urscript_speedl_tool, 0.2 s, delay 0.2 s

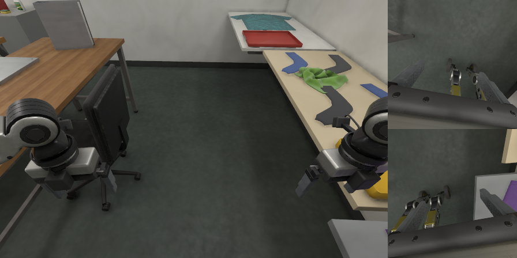R 304 394 218, 0 100 0, 100 0 10, 110. L -251 401 220, 0 100 0, 100 0 10, 110. Base. Head -6 43. Camera 1360, 0 68 73, 100 0 0

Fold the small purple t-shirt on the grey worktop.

speedl(in_tool([0.000, 0.000, 0.000, 0.00, 0.00, 0.00]), a=5) # right
rq_move(0) # right
speedl(in_tool([0.000, 0.000, 0.000, 0.00, 0.00, 0.00]), a=5) # left
rq_move(0) # left
set_base([0.044, 0.000, 0.00])
set_head([0.00, 0.00])
